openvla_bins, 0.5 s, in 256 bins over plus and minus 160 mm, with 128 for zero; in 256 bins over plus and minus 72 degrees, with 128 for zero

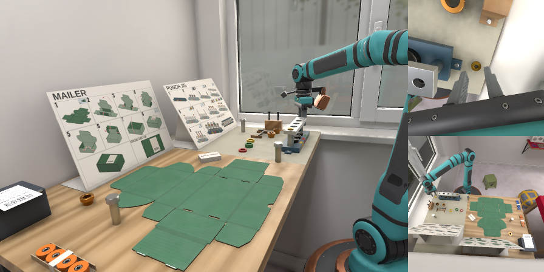R 461 -65 1175, 7 96 27, 6 -27 96, 30. Camera 331, -7 -96 -27

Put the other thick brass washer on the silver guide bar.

130 153 135 128 128 128 70
